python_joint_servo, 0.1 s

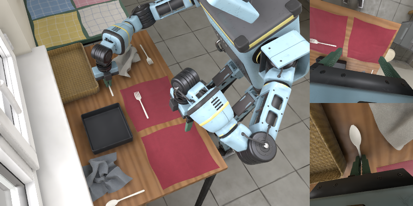R joints 92 21 -62 65 60 -94 127, 622 -182 15, 0 1 -100, -100 1 0, 6. L joints 103 47 -60 118 89 -111 69, 444 220 199, 0 0 -100, 0 100 0, 110. Torso joints 379. Base. Camera 770 722 1148, -23 -52 -83, -92 40 0
right.servo_j([1.607, 0.367, -1.081, 1.138, 1.053, -1.641, 2.221])
right.gripper.move(0.006)
left.servo_j([1.797, 0.812, -1.039, 2.066, 1.550, -1.946, 1.199])
left.gripper.move(0.110)
torso.move(0.379)
base.move(0.000, 0.000, 0.000)

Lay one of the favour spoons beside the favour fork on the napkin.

right.servo_j([1.621, 0.375, -1.068, 1.175, 1.062, -1.678, 2.242])
